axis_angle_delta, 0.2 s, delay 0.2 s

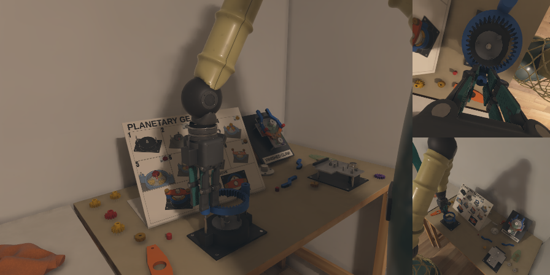R 555 -108 125, 0 0 -100, -96 30 0, 20. Base. Camera 198 386 431, 56 -79 -26, -82 -57 -3

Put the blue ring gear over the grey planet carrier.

position: 0.0 0.0 -0.9; rotation: -0.95 -0.02 -0.30 0.1; gripper: 0.0
base: 0.0 0.0 0.0
